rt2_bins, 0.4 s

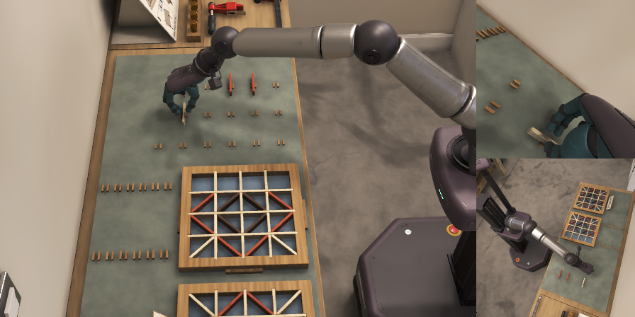R 785 -172 43, 4 0 -100, 100 0 4, 12, tips 15 33 124, 24 60 125, 7 60 125, -10 40 66, -21 39 59. Base. Camera 658 1020 1254, -1 -64 -77, -100 3 -2

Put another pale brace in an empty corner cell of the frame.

0 128 128 123 128 128 128 249 128 132 128 128 122 128 128 124 129 128 128 128 128 128 128 128 128 128
